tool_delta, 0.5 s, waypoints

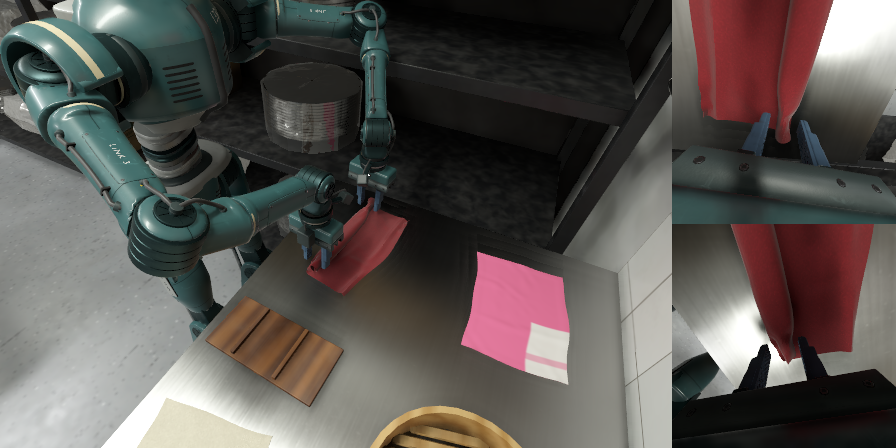R -26 635 555, 1 100 -1, 82 -1 -57, 39. L 106 634 754, 1 100 1, -83 0 56, 39. Base. Camera 1522, 2 69 73, 100 -3 0

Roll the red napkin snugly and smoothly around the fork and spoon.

R494554479500500500500 L504439479500500500500 B500500500
